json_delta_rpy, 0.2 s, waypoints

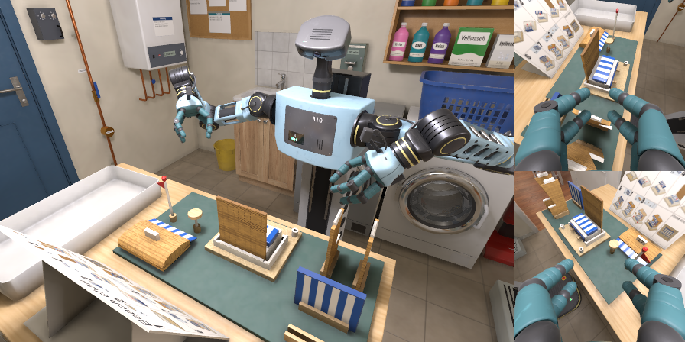R 403 -250 254, 35 65 -67, 88 -47 0, 68, tips 19 -42 131, 19 42 131, -19 42 131, -19 -42 131. L 402 251 253, 35 -65 -67, -88 -47 0, 24, tips 18 20 131, 19 -20 131, -19 -20 131, -19 20 131. Base. Camera 920 436 600, -67 -55 -50, -64 77 0

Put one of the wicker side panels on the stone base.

{"right": {"position": {"x": -1.7, "y": -0.9, "z": 0.4}, "rotation": {"roll": 0.1, "pitch": -0.1, "yaw": 0.0}, "thumb": {"thumb_x": 0.0, "thumb_y": -0.2, "thumb_z": 0.0}, "index": {"index_x": 0.0, "index_y": 0.1, "index_z": -0.1}, "ring": {"ring_x": 0.0, "ring_y": 0.4, "ring_z": 0.0}}, "left": {"position": {"x": -1.7, "y": -0.9, "z": 0.9}, "rotation": {"roll": 0.0, "pitch": -0.1, "yaw": 0.0}, "grip": 0.21, "thumb": {"thumb_x": 0.0, "thumb_y": 0.1, "thumb_z": 0.0}, "ring": {"ring_x": 0.0, "ring_y": 0.1, "ring_z": 0.0}}, "base": {"forward": -5.8, "left": -16.1, "turn_left": 5.3}}
